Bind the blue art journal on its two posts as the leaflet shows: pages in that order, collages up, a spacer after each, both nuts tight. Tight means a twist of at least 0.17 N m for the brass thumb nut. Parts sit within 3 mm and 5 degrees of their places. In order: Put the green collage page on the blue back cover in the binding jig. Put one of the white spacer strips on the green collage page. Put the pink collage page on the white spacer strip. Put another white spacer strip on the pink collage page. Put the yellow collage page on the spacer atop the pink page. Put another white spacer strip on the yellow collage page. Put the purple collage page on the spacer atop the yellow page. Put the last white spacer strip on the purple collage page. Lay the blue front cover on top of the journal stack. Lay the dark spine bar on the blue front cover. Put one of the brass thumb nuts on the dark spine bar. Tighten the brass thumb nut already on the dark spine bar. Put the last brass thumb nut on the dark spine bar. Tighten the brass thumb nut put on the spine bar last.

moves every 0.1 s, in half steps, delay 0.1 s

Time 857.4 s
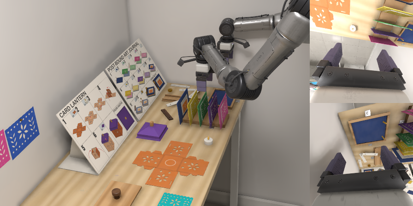C529 R575732777500600500467500406094e651670751 L540717683500600500533500594094e567680606

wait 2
L498502499
L497506495503502500500
L493508489506504499500
L491510485508506499500e493506474
L490512484510506500500e489506466
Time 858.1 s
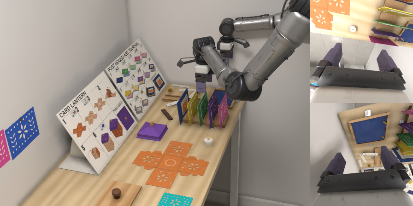C529 R575732777500600500467500406094e651670751 L539718681501600503535497594094e566681603

L486516479510506500500e489506460
L487518474514508498500e491506454
L485518470516510500500e490508446
L485516467517512501500e489506440
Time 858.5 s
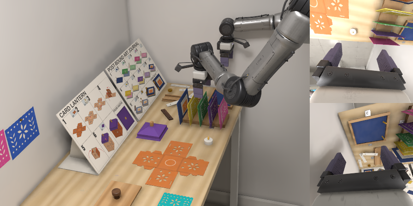C529 R575732777500600500467500406094e651670751 L536722676501599512541488591094e564683593

L486516463520512501500e489504434
L487514459520512501500e489502427
L488512454522512502500e490500420
L489508450524512502500e491496416
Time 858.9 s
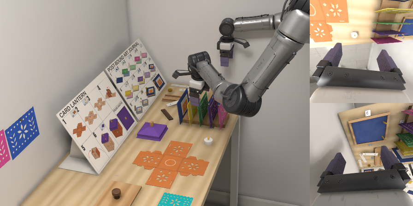C529 R575732777500600500467500406094e651670751 L533725668502596526549476584094e562683577

L490504446524514502500e493492410
L494500441526514503500e496486407
L499498435526512503500e498480401
L502496427523510503500e502476399
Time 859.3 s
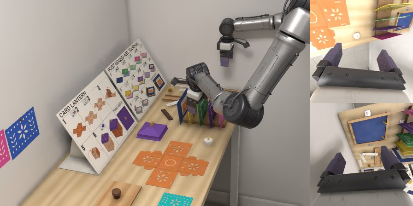C529 R575732777500600500467500406094e651669751 L531725656504590544557462573094e560680557

L508498419520508501500e507470395
L515500412518504499500e511464394
L519506400515502497500e518456391
L526510388511498493500e524450394
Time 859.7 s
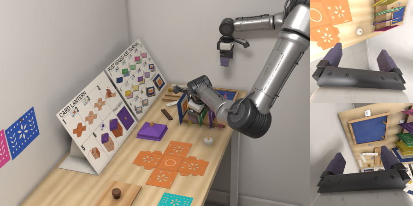C529 R575732777500600500467500406094e651670751 L534725637505582557561452563094e563672534

L533512380505496491500e527442396
L538514374500494490500e529436400
L540512371496492489500e530426406
L544508369494490488500e529418413
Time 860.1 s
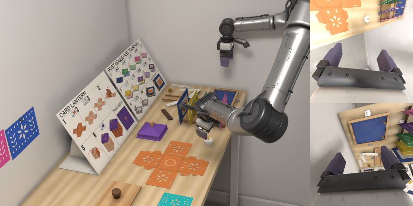C529 R575732777500600500467500406094e651670751 L541728610508580559555447564094e569658511

L546500370494488488500e527410419
L544492371493488489500
L542484377490490490500
L538476382489490491500
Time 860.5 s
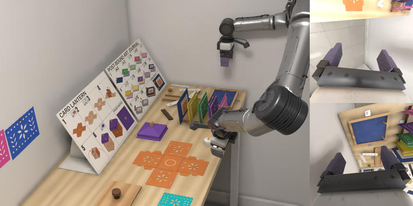C529 R575732777500600500467500406094e651670751 L551727582510582556544446572094e574637495

L535470390488488493500
L533466395487488494500
L528462402487490494500
L524458409485492496500
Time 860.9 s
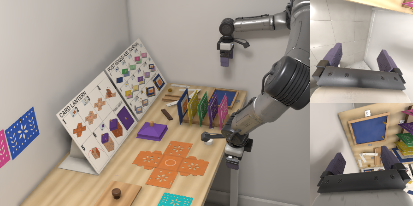C529 R575732777500600500467500406094e651670751 L558720558510587549535451580094e575613489

L521454417487492497500
L516454426486490499500e482404509
L512454430483492499500e476406517
L509454438483494499500e474412523
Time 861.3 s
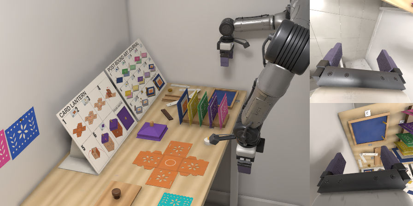C529 R575732777500600500467500406094e651670751 L562710540508592539528460587094e571591490

L505454445486494499500e477420525
L503456451486494502500e472426531
L500458456486496502500e472434534
L499460460486498502500e474442536
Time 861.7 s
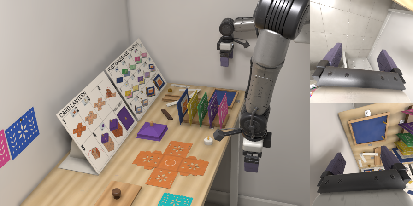C529 R575732777500600500467500406094e651670751 L563699528506596529525471592094e565574497

L498464468486498502500e475448534
L497468472487498500500
L496470476489498501500
L496474479490500502500
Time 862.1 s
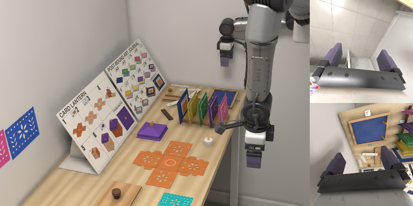C529 R575732777500600500467500406094e651670751 L562692521504598519523481595094e561564504

L495478483490500502500
L496482486492500501500e480478528
L496484489494500501500e492482517
L498488493496500502500e493488512
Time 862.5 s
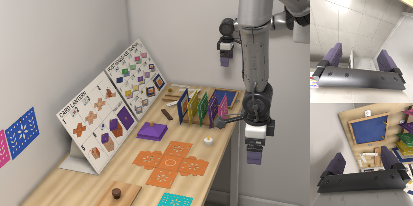C529 R575732777500600500467500406094e651670751 L562687517503599512523487596094e557559510

L498494496497500500500e492492509
Le496498505
Le499498502
L500498500e502498501
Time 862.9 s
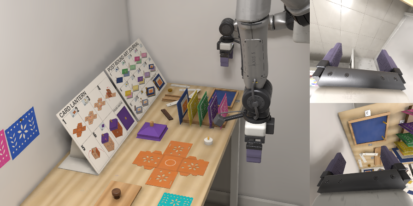C529 R575732777500600500467500406094e651670751 L561686516503599511524489597094e556558511

Le503498500
Le500500500
Le501502498
Le500502500
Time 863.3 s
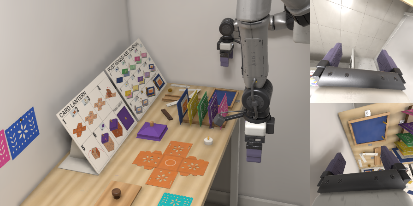C529 R575732777500600500467500406094e651670751 L561685516503599511524489597094e556558511

R498502496
R489508481496502502500
R472520452489504507500e490512487
R452532413482508513500e481518479
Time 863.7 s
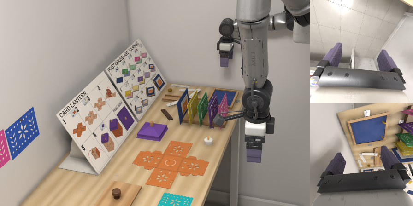C529 R574733774499600498466498406094e650671749 L561686517503599511524489597094e556558511

R432542371472512519500e472528467
R416544330464518520500e464536456
R405536290455522520500e456540444
R400522255444526519500e447542432
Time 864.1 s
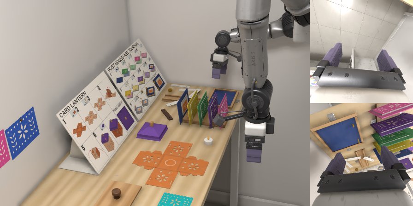C529 R558742743485596477458472414094e642678740 L561686516503599511523489597094e556558511

R401502228434532511500e441540424
R413476216429534502500e435534422
R427452215427534492500e433526418
R445434217425534481500e431520414
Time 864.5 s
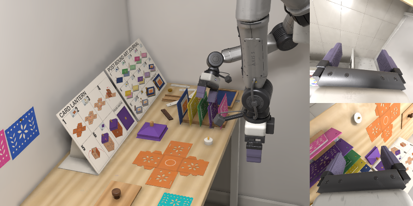C529 R538741684469574440443435449094e628686723 L561686516503599511524489597094e556558511

R463416221423530471500e431512411
R481402236425524463500e432506409
R501394257431518458500e436498410
R519394279438512453500e442492415
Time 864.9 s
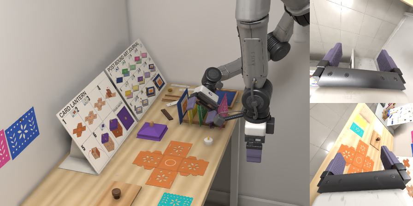C529 R531722625467541415422438500094e613687703 L561686516503599511524489597094e556558511

R530400303445506450500e446488420
R537410332454504452500e454486427
R540420361461502456500e462484436
R540432386469498462500e470484445
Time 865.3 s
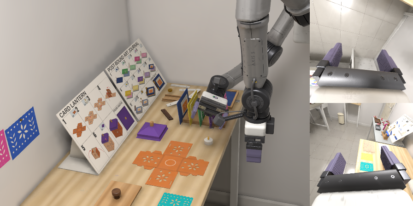C529 R537701584472516405406474523094e602684687 L561685516503599511524489597094e556558511

R535448412477498468500e477486456
R528464440485498477500e484490469
R518478465491498485500e491494482
R508490486e496498492
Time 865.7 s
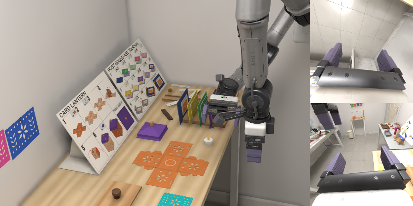C529 R544691567476507403403498524094e599682680 L561686516503599511524489597094e556558511

Re500500497
R500500500
hold
hold
B500500498
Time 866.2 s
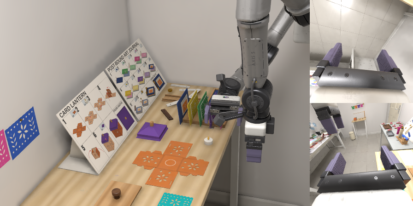C529 R544690566476506403403500524094e599682680 L561686516503599511524489597094e556558511

B500499493
B500499487
B500498480
B500498474
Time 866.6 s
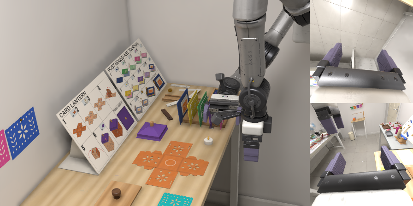C529 R543690569474506404404500526094e601682682 L558686519503599511526489596094e552558515

B500497468
B500496462
B500495456
B501495450
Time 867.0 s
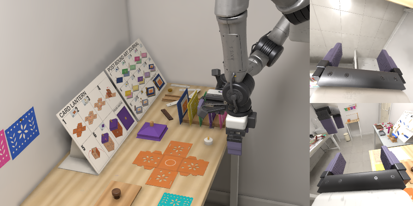C529 R538690580464506407407500536094e608682687 L548686529504599510536489593094e540558527

B501494446
B501494441
B502493437
B502492432
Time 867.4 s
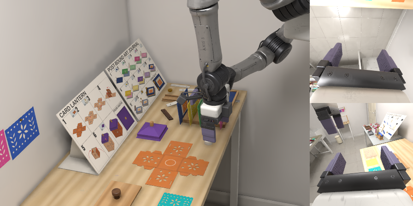C529 R532690601449506414414500552094e619682694 L533686549506599509551489585094e524558548

B503492429
B504492426
B504491423
B505490420
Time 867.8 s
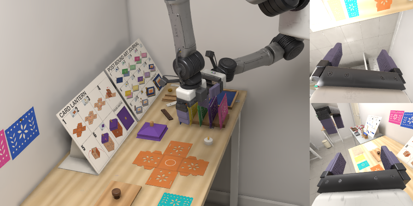C529 R528690629431506428428500569094e635682701 L518685577508599508569489572094e510558580

B506491418
B506491417
B506491416
B508492416
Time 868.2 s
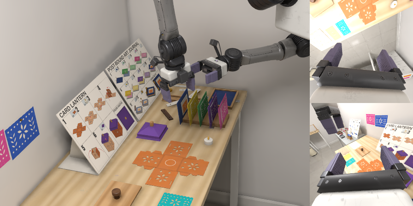C529 R532690661415506447447500585094e653682705 L510685614509599506584489552094e502558619

B509493416
B509493416
B508493417
B508494419
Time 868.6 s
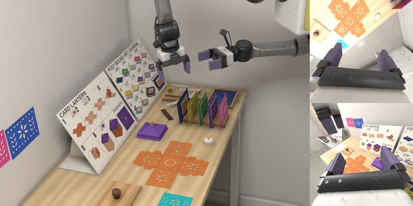C529 R543690693405506471471500596094e671682704 L509686654511599503595489529094e503558660

B509495421
B509496423
B509497426
B508497430
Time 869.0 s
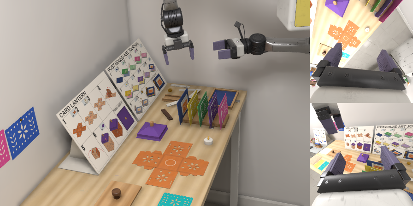C529 R559690720400506494494500600094e685682701 L517686689511599500599489506094e511558697

B508497433
B507499437
B506499442
B505499447
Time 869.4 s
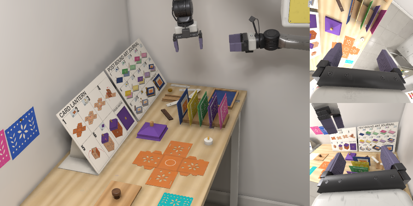C529 R576690739401506514514500599094e696682695 L528686718511599498598489486094e524558725

B505500452
B505500457
B504500463
B503500469
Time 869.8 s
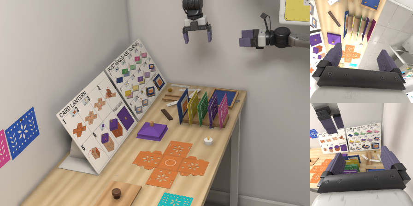C529 R590690750404506528528500596094e701682690 L540686735511599497595489472094e536558743

B502500476
B501500482
B501500488
B501500494
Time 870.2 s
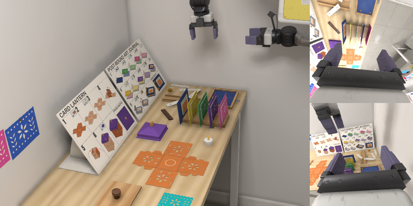C529 R597690754406506535535500594094e704682687 L546686743510599496593489465094e542558750

hold
hold
hold
R500504500 L500504500
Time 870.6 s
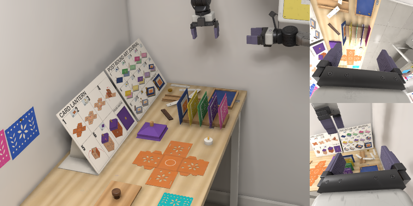C529 R597690755407506535535500594094e704682687 L546686744510599496593489465094e542558750

R500510500e500512500 L500512500e500512500
R500520500e502522501 L500520500e498520496
R500532500e503532503 L500530500e498530496
R500540500e500538500 L500538500e502538501
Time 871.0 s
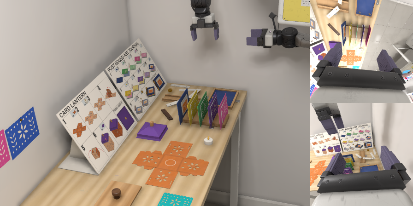C529 R597694755407506535535500594094e704686687 L546689744510599496593489465094e542562750

R500548500e497544495 L500548500e505548509
R500550500e492546491 L500552500e507552513
R500548500e493546492 L500548500e504550511
R500544500e497542497 L500542500e502542504
